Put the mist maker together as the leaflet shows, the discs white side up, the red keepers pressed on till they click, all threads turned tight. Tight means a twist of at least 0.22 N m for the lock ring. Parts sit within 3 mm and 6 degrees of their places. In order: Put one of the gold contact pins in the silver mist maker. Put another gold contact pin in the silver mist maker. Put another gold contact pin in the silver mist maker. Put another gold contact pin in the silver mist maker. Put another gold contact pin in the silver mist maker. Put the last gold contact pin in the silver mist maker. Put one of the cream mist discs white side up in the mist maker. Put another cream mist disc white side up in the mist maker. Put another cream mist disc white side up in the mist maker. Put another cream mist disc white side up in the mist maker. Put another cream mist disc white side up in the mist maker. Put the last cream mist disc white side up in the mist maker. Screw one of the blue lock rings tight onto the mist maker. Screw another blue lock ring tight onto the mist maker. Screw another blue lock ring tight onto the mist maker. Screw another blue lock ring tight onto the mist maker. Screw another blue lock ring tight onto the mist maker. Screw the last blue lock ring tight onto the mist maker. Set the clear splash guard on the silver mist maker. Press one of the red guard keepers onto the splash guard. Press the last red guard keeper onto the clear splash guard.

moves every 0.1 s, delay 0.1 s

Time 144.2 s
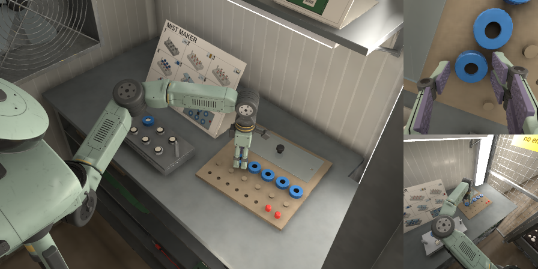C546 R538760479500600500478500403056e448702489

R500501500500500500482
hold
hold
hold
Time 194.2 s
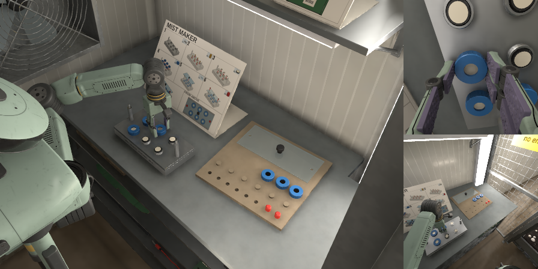C546 R466752508500600500411500454042e378709492

R501499499500557500500
R500499499500558501500e501498500
R500499499500557501500e501498500
R500499499500555501500
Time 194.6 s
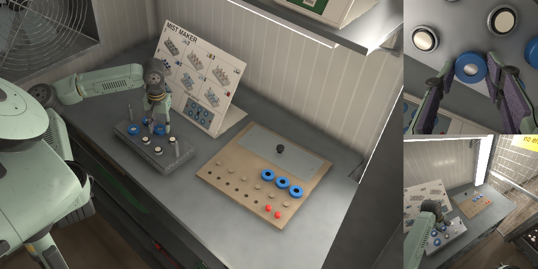C546 R466752508500600500405500532042e378709492

R500499500500547501500e502504502
R500499500500533501510e500492498
R500500500500511500507
R500500500500490500500e499488496
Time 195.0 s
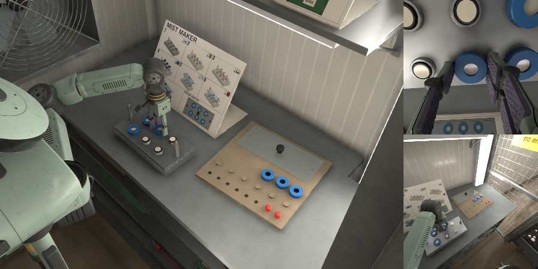C546 R466752508500600500438500578046e378709492

R500501500500467500500
R500500499500452501500
R500500500500444500500
R500500500500442500500
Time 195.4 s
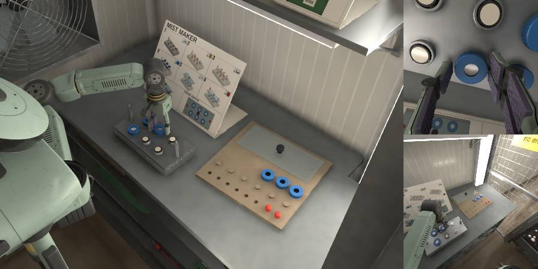C546 R466753508500600500408500540050e378704490

R500500500500441500500e499494497
R500500500500441500500
R500500500500442500500e500503501
R499499500500443500500
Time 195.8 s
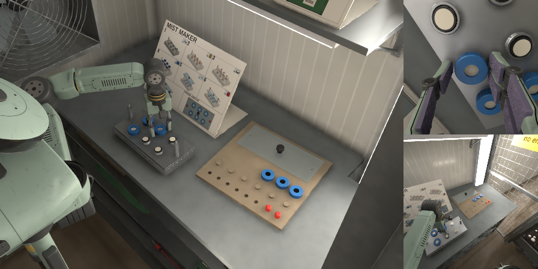C546 R466753508500600500409500459050e378699489

R500500500500443500500e499505502
R500500500500443500500
R501500500500441500500e500503501
R500500500500442500500e500500500
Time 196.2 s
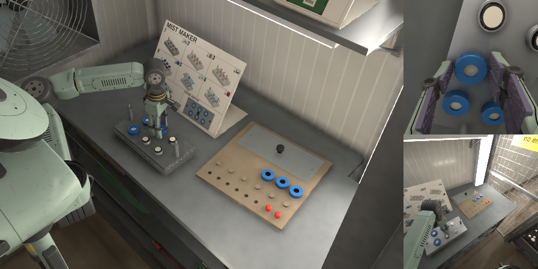C546 R466753508500600500466500406050e378700489

R500500500500441500500e498504501
R499500500500441500500e499500500
R500500500500442500500e500498499
R500500500500442500500e500500500
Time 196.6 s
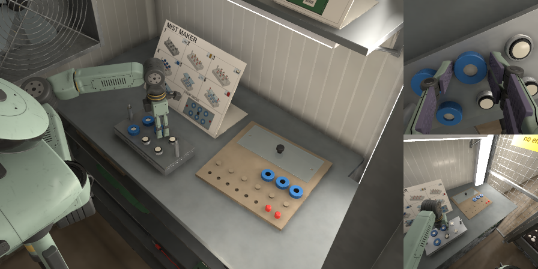C546 R466752508500600500547500412050e378700489

R500500500500443500500e500500500
R500500500500442500500e500503501
R500500500500441500500
R500500500500443500500e500501500
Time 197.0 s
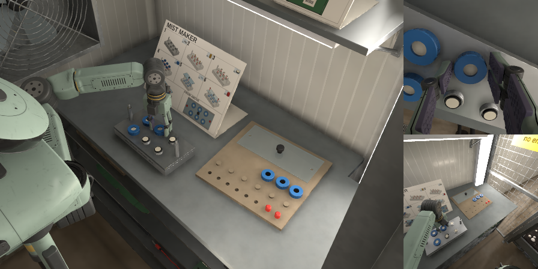C546 R466753508500600500596500473050e378700489

R500500500500441500500e500499500
R500500500500443500500e500507503
R500500500500453500500e501502501
R500500500500466500500
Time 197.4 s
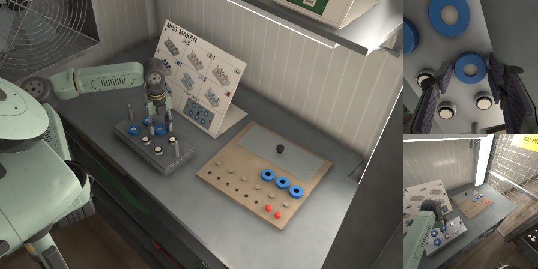C546 R466752508500600500586500551050e378700489

R500500500500481500500
hold
R500500500500499500500
hold
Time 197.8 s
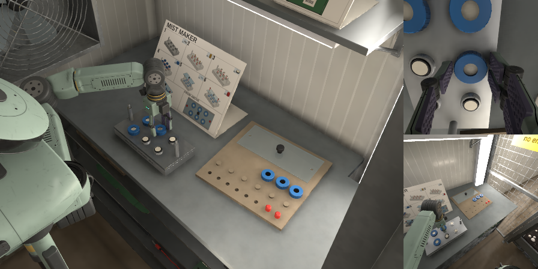C546 R466753508500600500572500570050e378699488

R500500500500502500487
R500500500500512500500
R500500500500524500500
R500500500500538500500
R500500500500547500500
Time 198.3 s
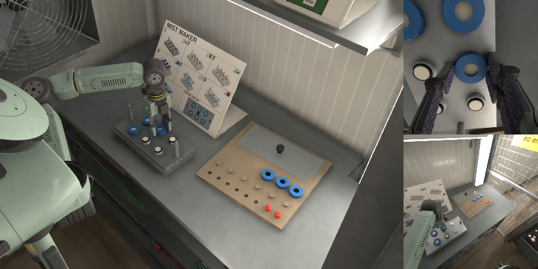C546 R466752508500600500582500557043e378700489

R500500500500552500492e502520508
R501500500500554500500
R501500500500555500500
R501500500500554500500e501501501
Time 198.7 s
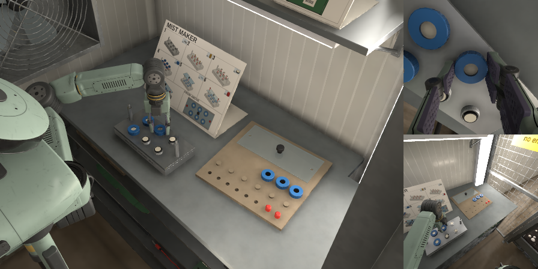C546 R466753508500600500600500491042e378708492

R501500500500554500500
R501500500500554500500e500496499
R501500500500554500500e500497499
R501500500500554500500
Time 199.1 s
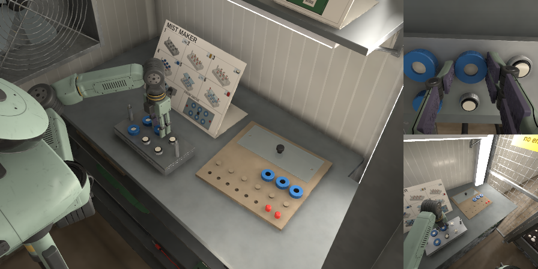C546 R466753508500600500565500424042e378709492

R501500500500554500500e500497499
R501500500500554500500
R501500500500554500500e501499500
R501500500500554500500e500496499
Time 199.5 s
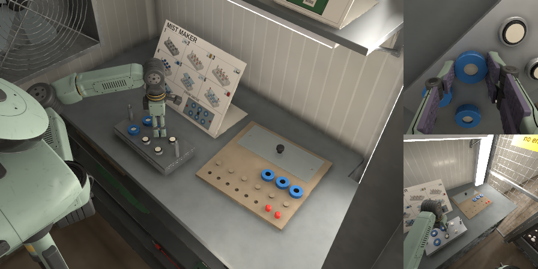C546 R466753508500600500495500400042e378709492

R501500500500554500500
R501500500500552500500e500499500
R501499499500545500500e500494498
R501499499500535500500
